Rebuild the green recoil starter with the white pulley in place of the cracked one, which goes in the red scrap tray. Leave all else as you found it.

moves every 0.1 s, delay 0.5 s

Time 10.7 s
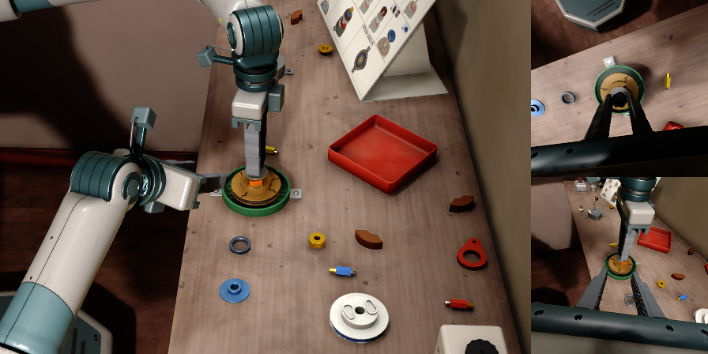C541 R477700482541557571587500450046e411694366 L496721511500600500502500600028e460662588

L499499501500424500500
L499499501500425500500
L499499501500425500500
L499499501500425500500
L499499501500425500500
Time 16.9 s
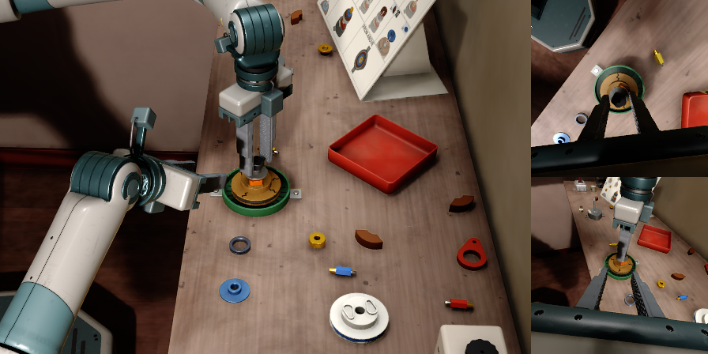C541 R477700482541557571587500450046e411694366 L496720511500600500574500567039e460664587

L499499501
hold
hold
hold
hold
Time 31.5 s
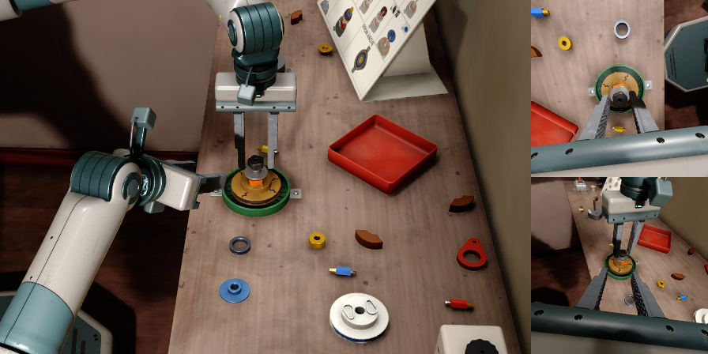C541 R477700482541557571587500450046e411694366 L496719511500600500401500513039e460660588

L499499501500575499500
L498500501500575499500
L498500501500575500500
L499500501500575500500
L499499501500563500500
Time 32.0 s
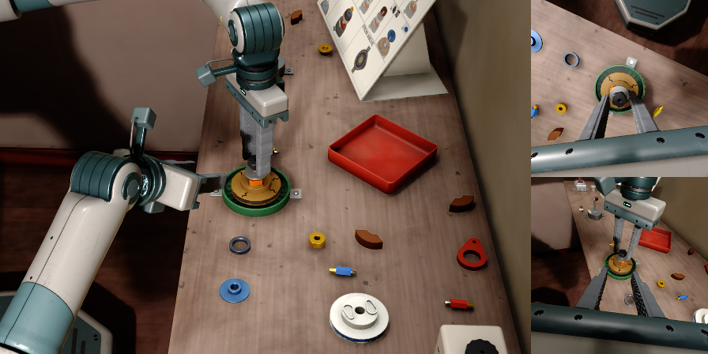C541 R477700482541557571587500450046e411694366 L496720511500600500461500592039e460662588

L499499500500541500500
hold
hold
L499499501500501500461
hold
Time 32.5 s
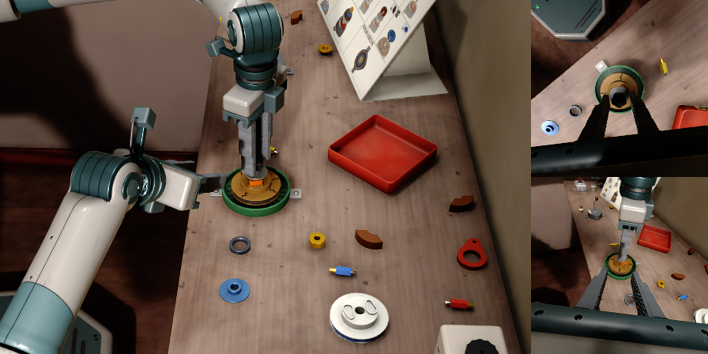C541 R477700482541557571587500450046e411694366 L496720511500600500560500580039e460664588

hold
hold
hold
hold
L499499502500477499500
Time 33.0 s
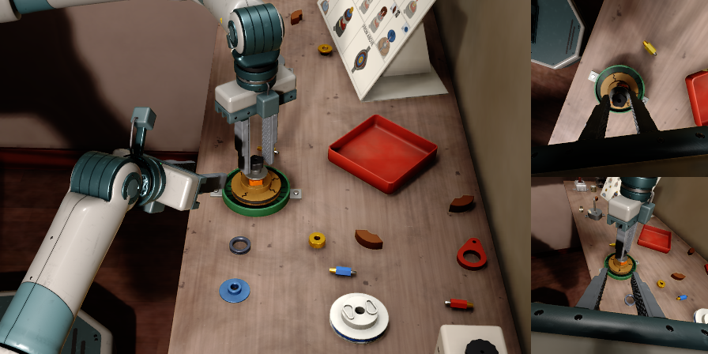C541 R477700482541557571587500450046e411694366 L496720511500600500584500554028e460664587

L499499502500454499500
L499499502500435500500
L499499501500427500500
L499498501500425500500
L499498501500424500500
L499498501500425500500e499493499
L499498501500425500500
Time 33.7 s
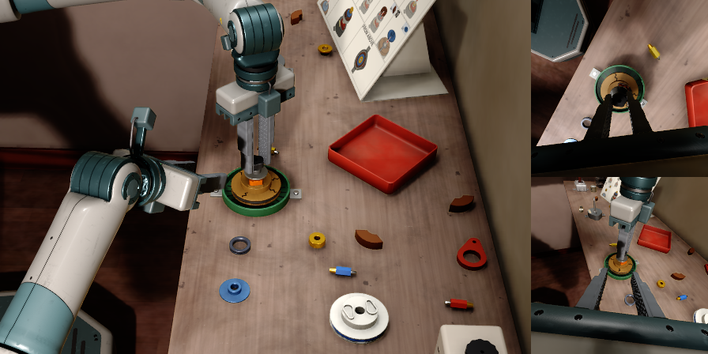C541 R477700482541557571587500450046e411694366 L496720511500600500573500568028e460664587

L499498501500425500500
L499498501500425500500
L499498501500425500500
L499498501500425500500
L499498501500424500500
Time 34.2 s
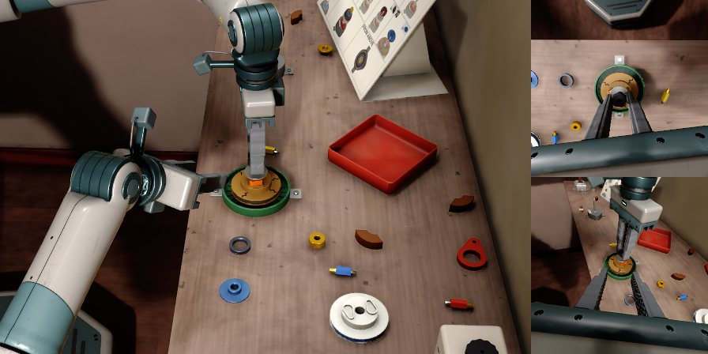C541 R477700482541557571587500450046e411694366 L496720511500600500469500595028e460662588

L499497501500424500500
L499497501500425500500
L499497501500425500500
L499497501500425500500
L499497501500425500500
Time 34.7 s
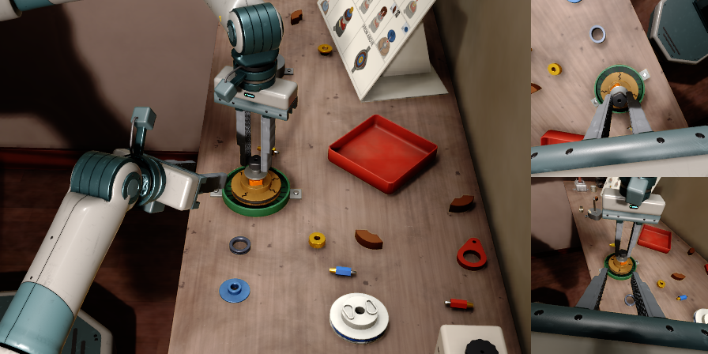C541 R477700482541557571587500450046e411694366 L496720511500600500405500532028e460660588

L500497501500425500500
L500497501500425500500
L500497501500424500500
L500496501500424500500
L500496501500424500500
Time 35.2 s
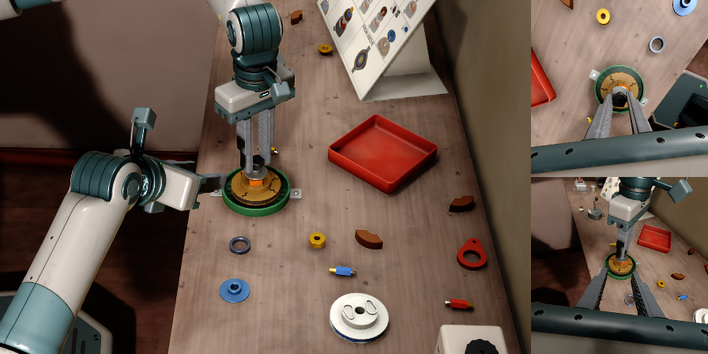C541 R477700482541557571587500450046e411694366 L496720511500600500425500434028e459658588

L500496501500425500500
L500496501500425500500
L500496502500425500500e497486497
L500496502500425500500
L500496502500429500500
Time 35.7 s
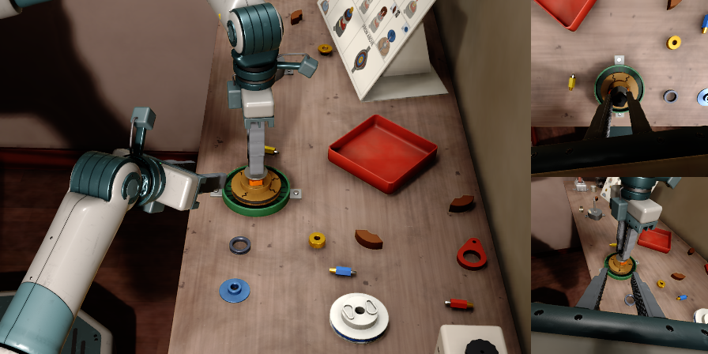C541 R477700482541557571587500450046e411694366 L496720511500600500530500405028e459654588

L499496502500448500500
L499496502500470500500
hold
hold
hold
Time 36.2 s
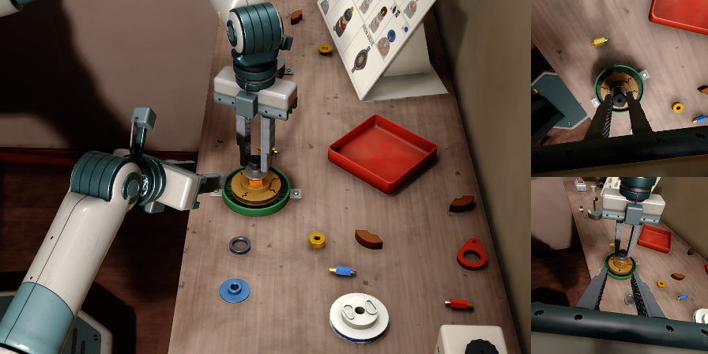C541 R477700482541557571587500450046e411694366 L496720511500600500595500468028e458650587

hold
L499496502500500500511
hold
hold
L499499500
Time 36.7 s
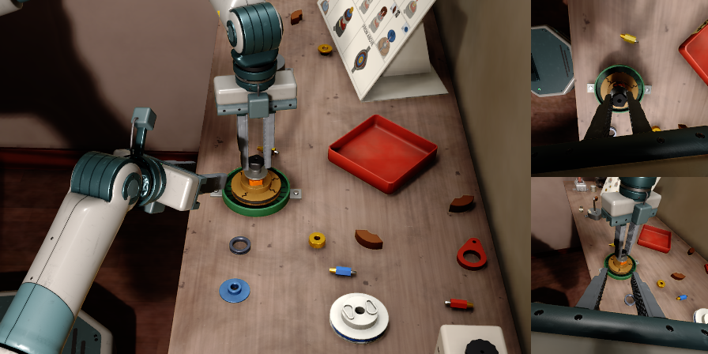C541 R477700482541557571587500450046e411694366 L496720511500600500599500514028e457647587

L499499500500513500500
L499499500500535500500
L499499501500556500500
L499500501500569500500
L499500501500574500500
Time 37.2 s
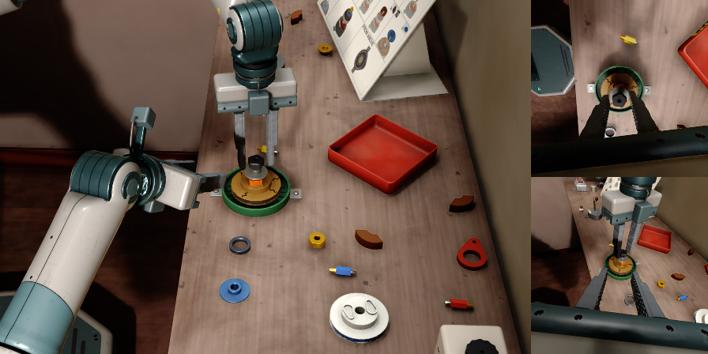C541 R477700482541557571587500450046e411694366 L496719511500600500599500514039e457647587

L499500501500575500500
L498499501500575500500
L498499501500575499500
L498499501500575499500
L499499501500575499500
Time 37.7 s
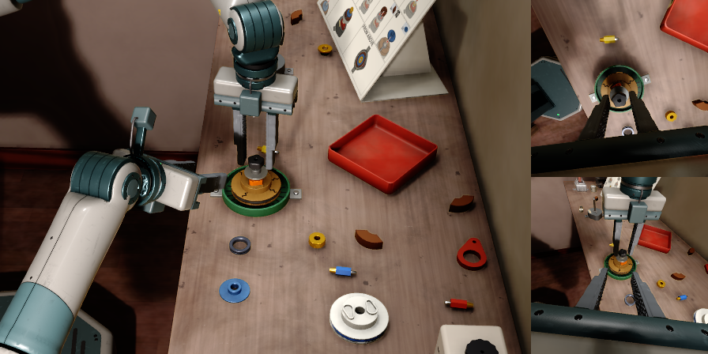C541 R477700482541557571587500450046e411694366 L496719511500600500594500466039e458650587

L499500501500575500500
L499500501500575500500
L499500501500575500500
L499499501500575500500
L499499501500575500500
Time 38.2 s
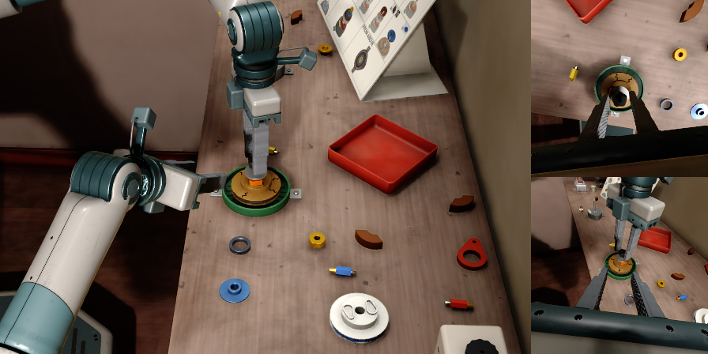C541 R477700482541557571587500450046e411694366 L496719511500600500508500400039e459655588

L499499501500576500500
L499500501500576500500
L499499501500575500500
L498499501500575500500
L498499501500575500500
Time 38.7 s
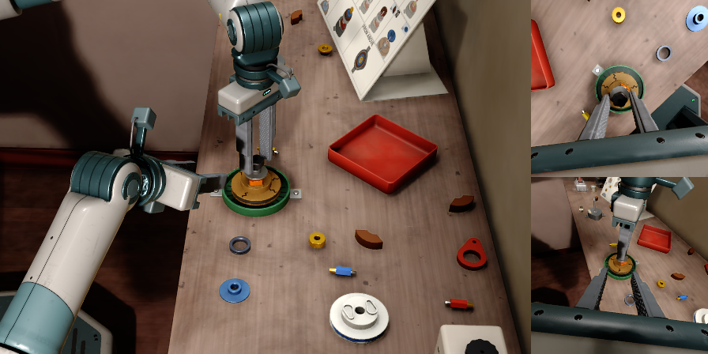C541 R477700482541557571587500450046e411694366 L496719511500600500424500435039e459658588

L499500501500575500500
L499499501500575500500
L499499501500575500500
L499499501500575500500
L499499501500575500500
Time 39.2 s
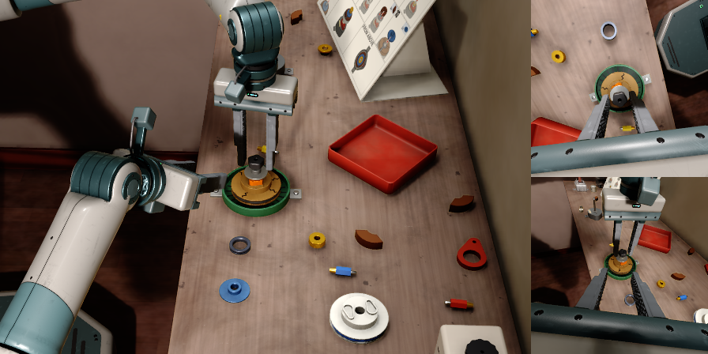C541 R477700482541557571587500450046e411694366 L496719511500600500406500533039e460660588

L499499501500575500500
L499499501500575500500
L499500501500576500500
L499500501500563500500
L498500501500541500500
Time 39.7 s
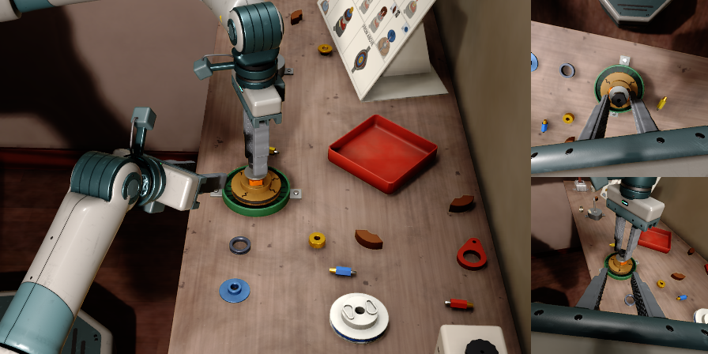C541 R477700482541557571587500450046e411694366 L496719511500600500492500600039e460663588

hold
hold
L499499501500501499461
hold
hold
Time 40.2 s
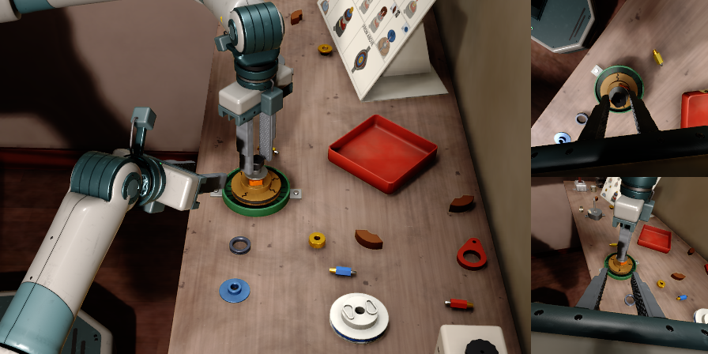C541 R477700482541557571587500450046e411694366 L496720511500600500575500567039e460664587

hold
hold
hold
L500498501500477500500
L500498501500454500500
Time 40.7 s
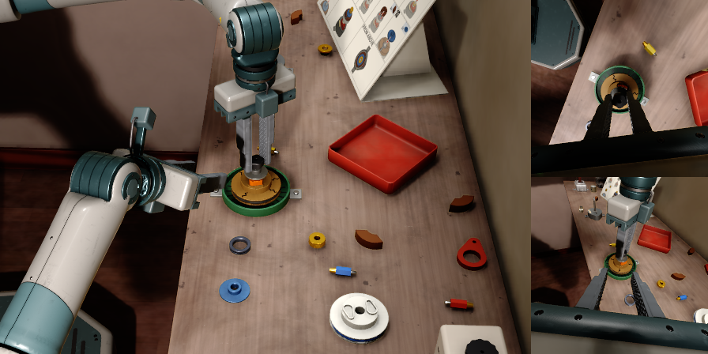C541 R477700482541557571587500450046e411694366 L496720511500600500585500553028e460664587

L500498501500434499500
L500498501500427499500
L500498501500425499500
L500498502500424500500
L500498502500424500500
L500498502500424500500
L500497502500424500500e499493500
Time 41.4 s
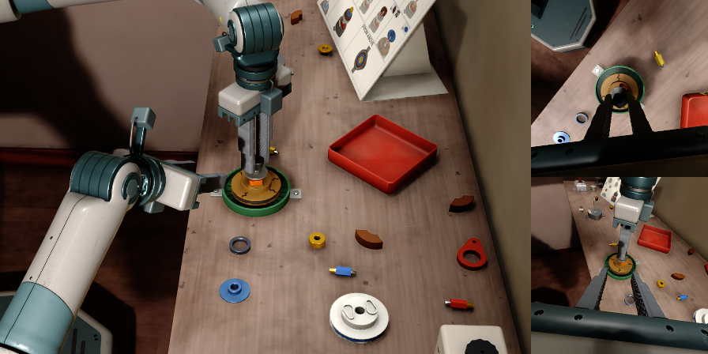C541 R477700482541557571587500450046e411694366 L496720511500600500551500586028e460664587

L500497502500424500500
L500497502500424500500
L500497503500424500500
L500497503500424500500
L499497503501424500500
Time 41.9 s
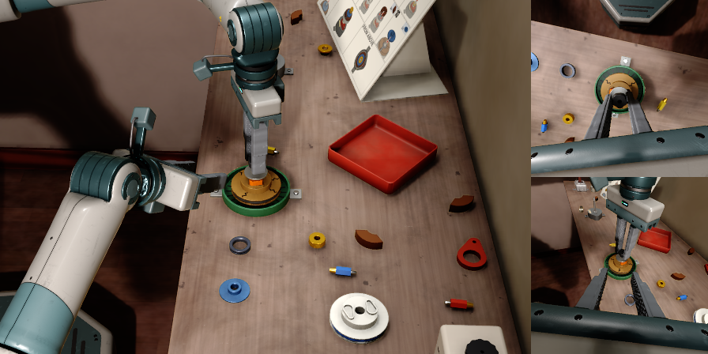C541 R477700482541557571587500450046e411694366 L496720511500600500461500592028e460663588

L499497503501424500500
L499497503501424500500
L499497503501424500500
L499496503500424500500
L498496503500424500500
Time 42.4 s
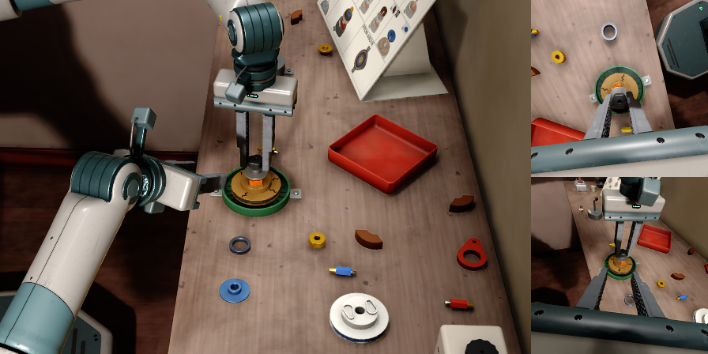C541 R477700482541557571587500450046e411694366 L496720511500600499400500502028e460660588

L498496503500424500500
L498496502500424501500
L498496502500424501500e498488496
L498496502500424500500
L498496502500424500500
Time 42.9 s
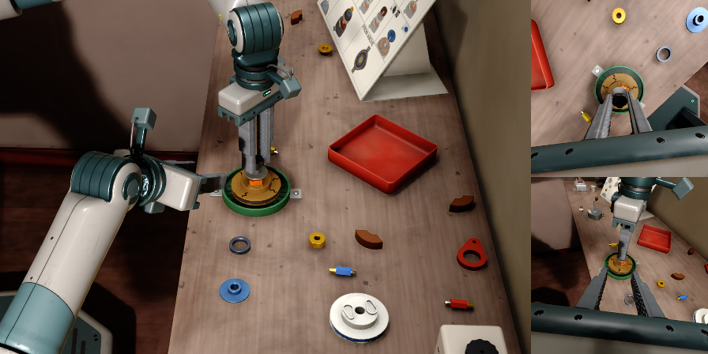C541 R477700482541557571587500450046e411694366 L496719511500600500448500414028e459657588

L498496502500424500500
L498496501500424500500
L498495501499424500500
L498495501499428500500
L499495501500448500500
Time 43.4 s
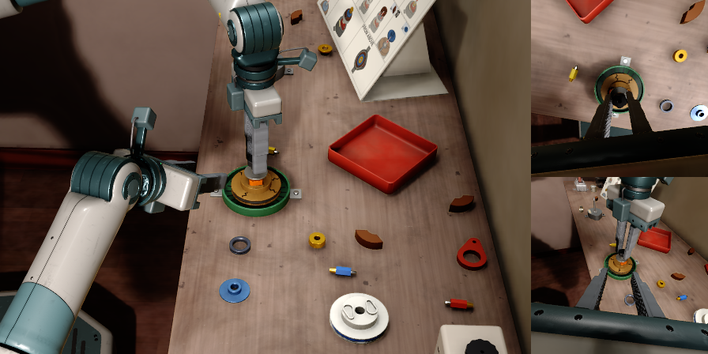C541 R477700482541557571587500450046e411694366 L496719511500600500548500412028e458652588

L499495501500470500500
hold
hold
hold
hold
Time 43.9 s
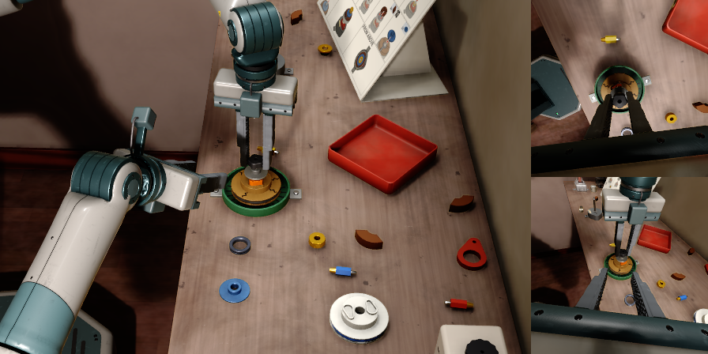C541 R477700482541557571587500450046e411694366 L496719511500600500599500488028e458649587

L499495501500500500511
hold
hold
hold
L499501501500513500500
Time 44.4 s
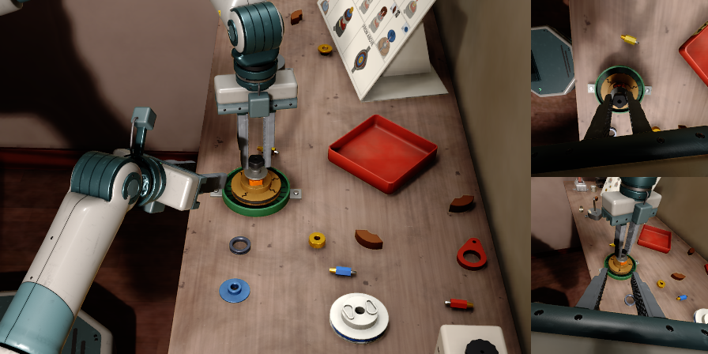C541 R477700482541557571587500450046e411694366 L496719511500600500599500514028e457648587

L499501501500535500500
L499500501499556500500
L498500501499569500500
L499499501500573499500
L499499501500575499500
